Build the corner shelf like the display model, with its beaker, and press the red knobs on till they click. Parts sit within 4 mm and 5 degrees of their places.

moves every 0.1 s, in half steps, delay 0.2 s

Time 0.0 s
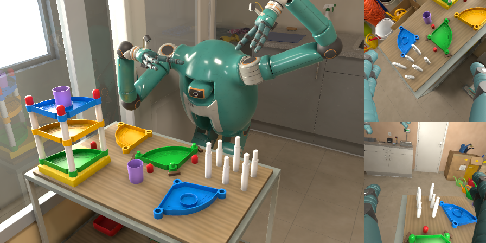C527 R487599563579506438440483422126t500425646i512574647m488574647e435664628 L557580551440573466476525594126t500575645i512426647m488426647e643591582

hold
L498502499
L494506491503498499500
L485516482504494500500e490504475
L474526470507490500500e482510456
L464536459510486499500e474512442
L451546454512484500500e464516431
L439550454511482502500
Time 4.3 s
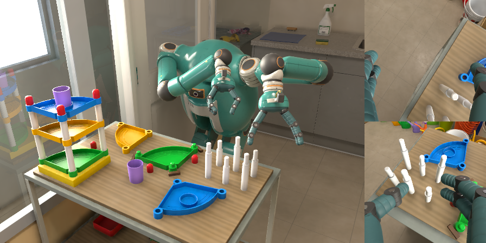C527 R541638534492564423400497508047t500467645i512531647m488531647e487637602 L569631473499582443400500501126t500575645i512426647m488426647e625606551

R541528478513522494500e560448506
R528520484510514495500e544462505
R514508492505508496500e523478505
hold
R500500500
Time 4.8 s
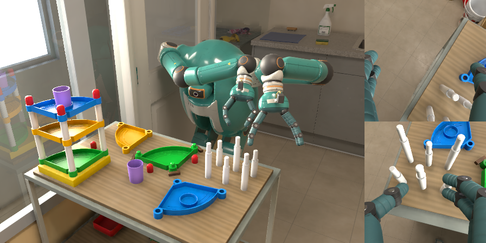C527 R551646528480573434404499529048t500467645i512532646m488532646e501625603 L569631473499582443400500502126t500575645i512426647m488426647e625606551

hold
R499504497t500504500i500496500m500496500
R500518484t500505500i500495500m500495500
R501538468t500505500
R499558460t500505500i500495500m500495500e510504504
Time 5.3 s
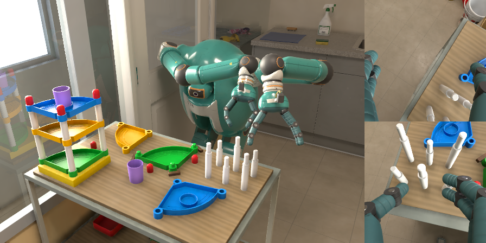C527 R551646528480573434404500529045t500469646i512531646m488531646e502625603 L569631473499582443400500502126t500575645i512426647m488426647e625606551

R499568460t500505500i500495500m500495500e507494504
R494560468498500499500t500501500i500499500m500499500e502494501
R496546479t500509498i500494499m500494499e502494501
R497534486t500501500i500498500m500498500e502496501
R498522492t500508498i500494499m500494499e502494501
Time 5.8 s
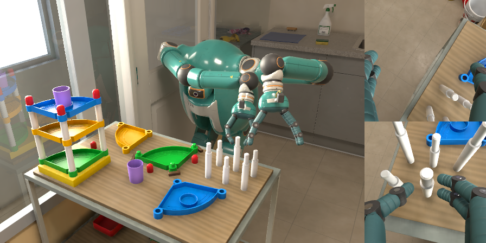C527 R550662518480572434404500529033t500475645i512525646m488525646e504625604 L569631473499582443400500502126t500575645i512426647m488426647e625606551

R500514496t500497501i500500501m500500501e502494501
R499508497e502496501
R498504499
Ri500501500m500501500
hold
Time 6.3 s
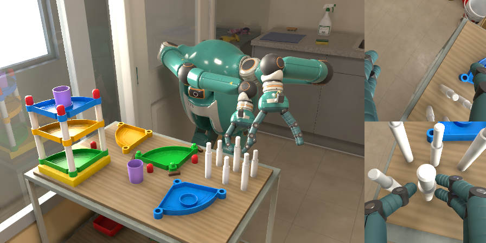C527 R550667516480573434404500529027t500477645i512522647m488522647e505624604 L569631473499582443400500502126t500575645i512426647m488426647e625606551

hold
R502500501t500504500i500495500m500495500
R501500503t500505500
Rt500505500i500495500m500495500
Rt500505500i500495500m500495500
Rt500505500i500495500m500495500
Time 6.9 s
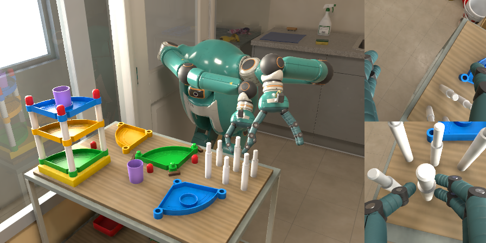C527 R550667517480573434404500529021t500480646i512518647m488519647e505624604 L569631473499582443400500502126t500575645i512426647m488426647e625606551

Rt500500499i500498500m500499500
Rt500514494i500490496m500489496
Rt500527486i500480490m500479490
R500498500t500536478i500472485m500471485
R502486501t500534479i500473486
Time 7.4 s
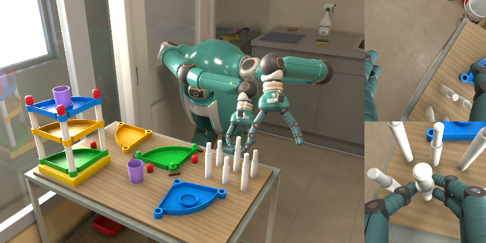C527 R550667517480573434404500529016t500483645i512515647m488516647e505624604 L569631473499582443400500502126t500575645i512426647m488426647e625606551

R500470500
R497448505500498500500t500533480
R492430516500496500500
R482426538500494500500e438460486
R470430561502492501500e415462486
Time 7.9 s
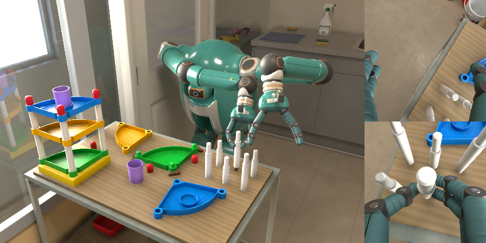C527 R549658518481573434404500528013t500485644i512514646m488516646e501619603 L569631473499582443400500502126t500575645i512426647m488426647e625606551

R460440574502492501500e407472490
R451446576502494501500e410478497
R439448566504494500500e412478502
R428446550504494500500
R417448532504494500500 L500500500
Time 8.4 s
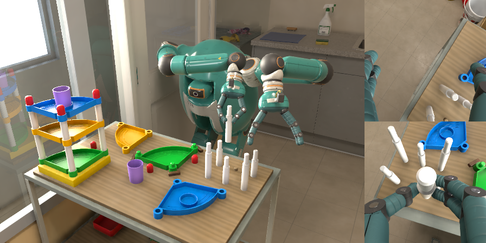C527 R540641535485573433402499521013t500485644i512514646m488516646e477611602 L569631473499582443400500502126t500575645i512426647m488426647e625606551

R413452515502492501500
R416456503502494501500
R426462499503494502500
R445472497
R466482498e472490511
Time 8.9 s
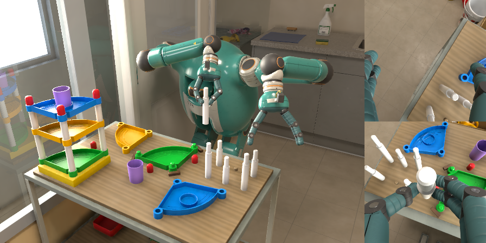C527 R518627541489574434401499515013t500485644i512514646m488516646e456608606 L569631473499582443400500502126t500575645i512426647m488426647e625606551

R484492500e487492506
R496496500500500500500e496496502
R500498500
R500502500
hold
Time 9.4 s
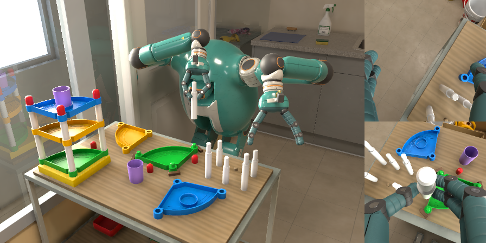C527 R511624540490575434401498513013t500485644i512514646m488516646e453606607 L569631473499582443400500502126t500575645i512426647m488426647e625606551

hold
B500501499
Rt500532481m500471485 B500504498
B499508496
B499513494
B499518491
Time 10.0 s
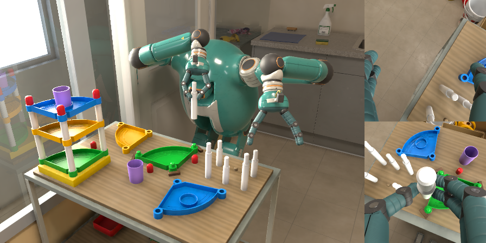C527 R511624540489575434401498514013t500485644i512514646m488516646e454606607 L569631473499582443400500502126t500575645i512426647m488426647e626606549

B499521489
B499525487
B499528486
B498530484
B498533483
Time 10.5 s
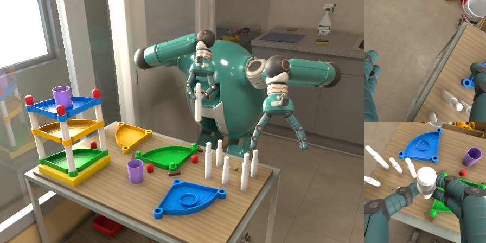C527 R516624535487575435402498518013t500485644i512514646m488516646e462606604 L571631466497582443400500506126t500575645i512426647m488426647e631606539

B499535482
B499536481
B498537481
B498538481
B498537481
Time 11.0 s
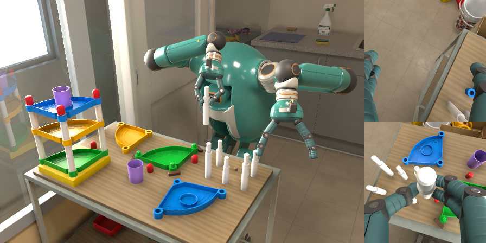C527 R523624526482575436403498525013t500485644i512514646m488516646e474606599 L573631453493582443401500513126t500575645i512426647m488426647e638606522

B498536481
B499535482
B499533483
B498531484
B498528486
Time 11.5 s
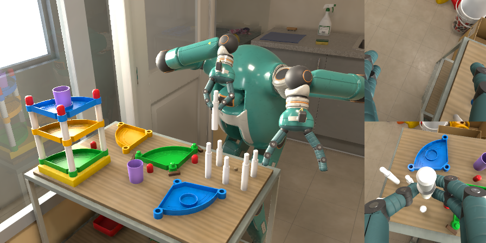C527 R530624516478575437405498531013t500485644i512514646m488516646e486606592 L575631440489582444402500520126t500575645i512426647m488426647e644606504

B499524488
B499521489
B499517491
B499513493
B500509495
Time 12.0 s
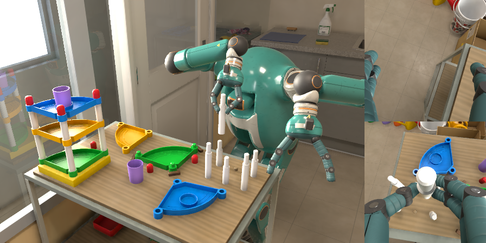C527 R534624509475575439407498536013t500485644i512514646m488516646e493606588 L575631431486582445403500525126t500575645i512426647m488426647e648606492

B500505498
hold
Rt500532482i500473486m500470484
hold
hold
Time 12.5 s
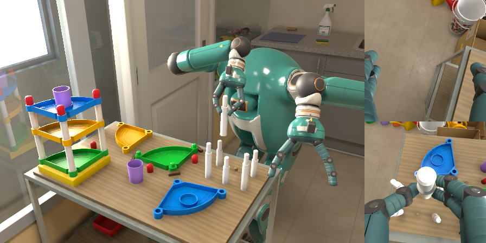C527 R535624507474575439407498537013t500485644i512514646m488516646e495606586 L575631428485582445403500526126t500575645i512426647m488426647e648606490

hold
R489506507
R476514516500498500500
R457524528
R440532536502496501500
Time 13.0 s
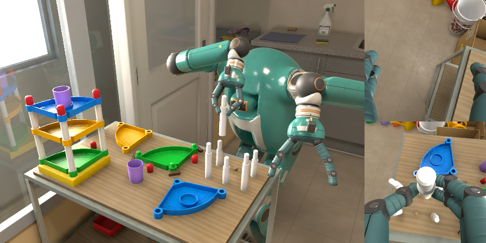C527 R533626509474575439407498537013t500485644i512514646m488516646e492608588 L575631428485582445403500526126t500575645i512426647m488426647e648606490

R425540539503494499500
R417544536503494499500e433538564
R413548520503496499500
R411550500503496499500
R411550476503496499500
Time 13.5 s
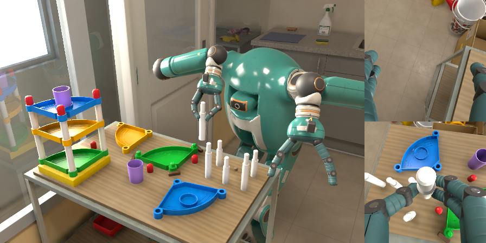C527 R513636518477576439405498532013t500485644i512514646m488516646e476618603 L575631429485582445403500526126t500575645i512426647m488426647e649606490

R416548461502494501500
R427544455502494501500e493522512
R440540461e497518505
R462536474500498500500e498518503
R484530488
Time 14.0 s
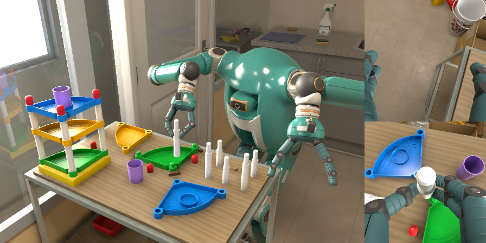C527 R492649509480577439404497528013t500485644i512514646m488516646e472626608 L575631428485582445403500526126t500575645i512426647m488426647e648606490

R496514495
hold
hold
hold
R502506515
R503510530
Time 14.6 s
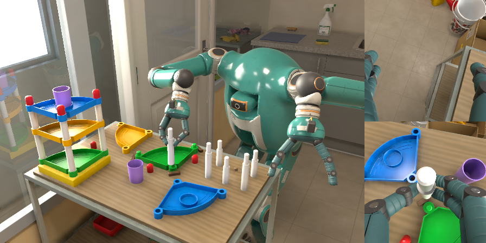C527 R490653507480577439404497527013t500485644i512514646m488516646e472629609 L575631428485582445403500526126t500575645i512426647m488426647e648606490

R502510532
R500508526499500497500
R502508520
R502506513
R501508505
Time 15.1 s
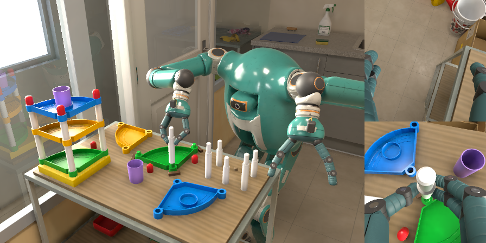C527 R490656514481577439404498527013t500485644i512514646m488516646e469631614 L575631428485582445403500526126t500575645i512426647m488426647e648606490

R501512503
R500516500
R498518499
R500520500
R500520500
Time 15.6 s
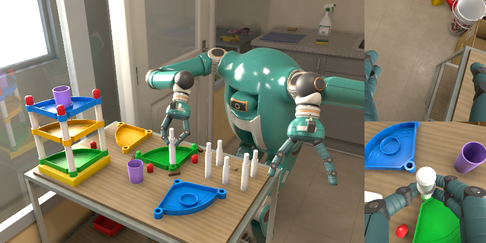C527 R491659515482577439404499527013t500485644i512514646m488516646e468634615 L575631428485582445403500526126t500575645i512426647m488426647e648606490

R501512498
R501504498
hold
hold
R500500500t500517493i500486494m500483493
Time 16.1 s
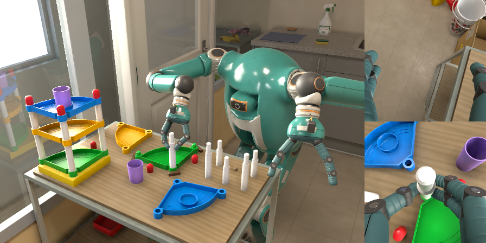C527 R491662515482577439404498527013t500485644i512514646m488516646e468635616 L575631428485582445403500526126t500575645i512426647m488426647e648606490

Rt500499500i500499500m500499500
Rt500499500i500501500m500501500
R500500500t500498500i500503500m500503500
Rt500498500i500504500m500504500
Rt500492500i500509500m500508500
Rt500486500i500514500m500513500
Rt500489500i500511500m500510500
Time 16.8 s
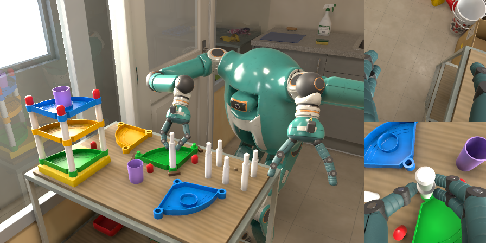C527 R491662515482577439404499527021t500481645i512519646m488520647e468635616 L575631428485582445403500526126t500575645i512426647m488426647e648606490

hold
hold
R501486503t500498500i500502500m500502500
R504470509
R506448518500498500500e493466507
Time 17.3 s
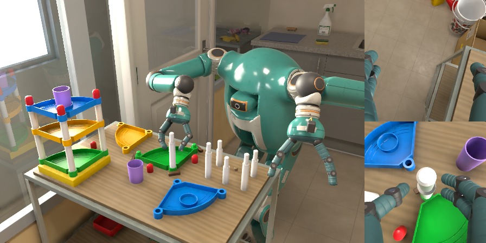C527 R491662515482577439404499527045t500468645i512531646m488531647e468635616 L575631428485582445403500526126t500575645i512426647m488426647e648606490

R507432523500496500500e492456509
R512414519497496501500e496450502
R524414510497494501500
R553438495498494499500
R584474481498494499500
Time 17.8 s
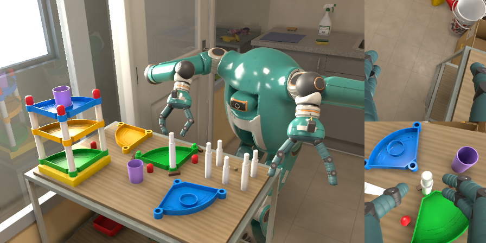C527 R493644519483576437403499525048t500467645i512532646m488532647e467624616 L575631428485582445403500526126t500575645i512426647m488426647e648606490

R597506475497494501500
R595524476497492501500
R578540480498494499500e528514461
R562546484498494499500
R544540489498496499500
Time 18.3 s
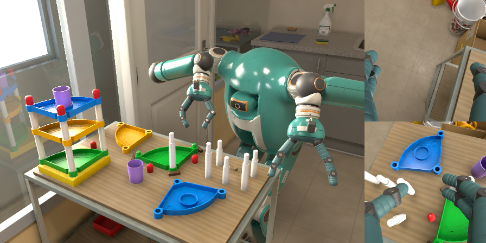C527 R516642514487575435402499518048t500467645i512532646m488532647e475624603 L575631428485582445403500526126t500575645i512426647m488426647e648606490

R527530493498498499500
R511514497
hold
R500500500
hold
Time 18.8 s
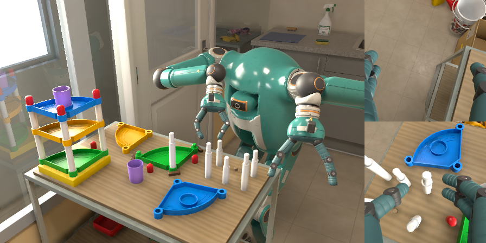C527 R524649512489574434401500516048t500467645i512532646m488532647e478627600 L575631428485582445403500526126t500575645i512426647m488426647e648606490

R501504498t500503501i500496500m500496500
R498526492t500504501i500495500m500495500
R496552484t500504500m500495500
R495562478t500505500i500495500m500495500
R496558479t500505500i500495500m500495500
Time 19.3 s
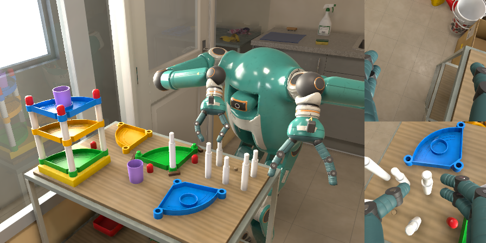C527 R524655510489574434401500516040t500470646i512528646m488528647e478631600 L575631428485582445403500526126t500575645i512426647m488426647e648606490

R498544485t500504499i500498499m500497499e503520499
R498528492t500515495i500489497m500488497
R499516495t500505498i500497499m500496499
R500512496t500511497i500491498m500491498
Rt500493503i500504502m500505502
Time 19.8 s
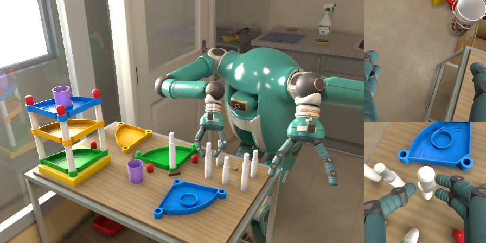C527 R523666507489574434401500516019t500482643i512519645m488518645e480636600 L575631428485582445403500526126t500575645i512426647m488426647e648606490

R498502499t500492503
Rt500490503i500505502
Rt500497501i500502501
Rm500501500
Rt500502500
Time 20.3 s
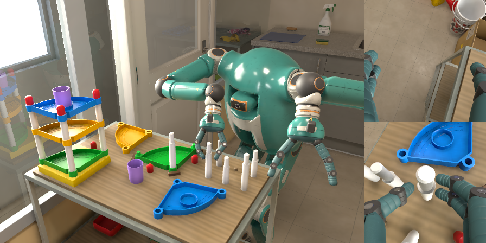C527 R523667506489574434401500516031t500474646i512523647m488522647e480637600 L575631428485582445403500526126t500575645i512426647m488426647e648606490

hold
Rt500506500i500494500m500494500
R499500502t500506500
Rt500506500i500494500
Rt500506500i500494500m500494500
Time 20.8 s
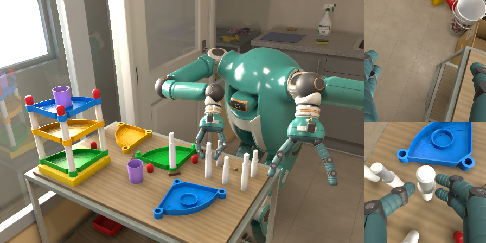C527 R523666506489574434401500516022t500480646i512520647m488519647e480637600 L575631428485582445403500526126t500575645i512426647m488426647e648606490

Rt500501500i500494500m500499500
Rt500505499i500496499m500496499
Rt500519491i500486494m500486494
Rt500532482i500477488m500476489
Rt500536477i500472485m500471485
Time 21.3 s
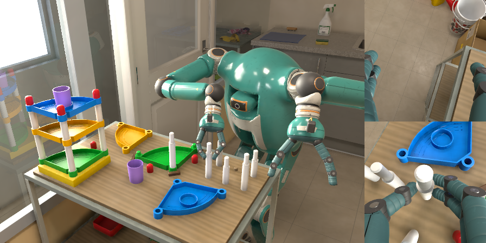C527 R523666506489574434401500516016t500483646i512515647m488516647e479637600 L575631428485582445403500526126t500575645i512426647m488426647e648606490

R500494500
R500482500t500534479
R499466502
R493448507500504500500m500471485
R478442521502508501500e488462509
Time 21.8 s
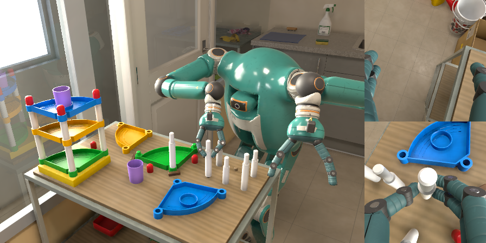C527 R523663507489574434401500516013t500485645i512514647m488516646e479635599 L575631428485582445403500526126t500575645i512426647m488426647e648606490

R452452541502510501500e470468531
R433468555503512499500e459482552
R424484564503514499500e455492562
R420488561502514501500e459494567
R416498557504514500500e463500569
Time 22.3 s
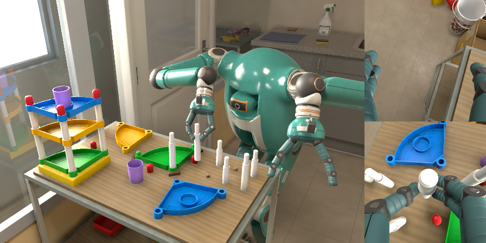C527 R509651518482575436403499526013t500485645i512514646m488516646e471628609 L575630428485582445403500526126t500575645i512426647m488426647e649606490

R414494546503514499500e468494565
R408500535503514499500
R404496526503514502500
R403492513503514502500
R401496505503514499500
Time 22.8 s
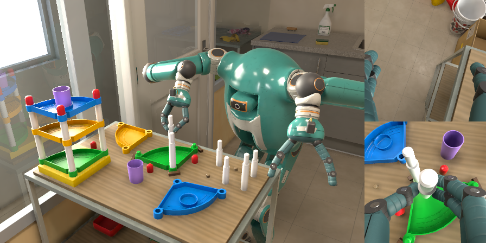C527 R484651530474577441408498538013t500485645i512514646m488516646e463628626 L575631428485582445403500526126t500575645i512426647m488426647e648606490

R401498498503514499500
R405498494502512501500e497490512
R414500492502512501500
R431504493502510501500
R460516497502506501500
